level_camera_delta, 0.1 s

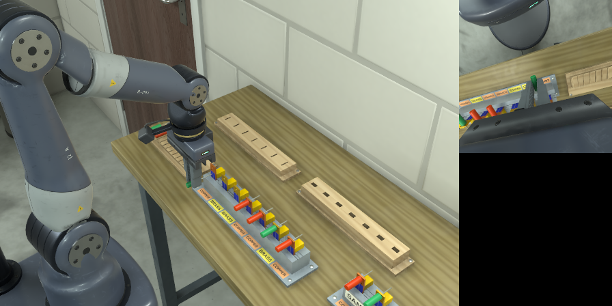R -108 747 851, -1 100 1, -56 -1 83, 10. Base. Camera 827, -3 62 78, 100 4 0

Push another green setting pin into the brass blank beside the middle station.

R529495464498499500490
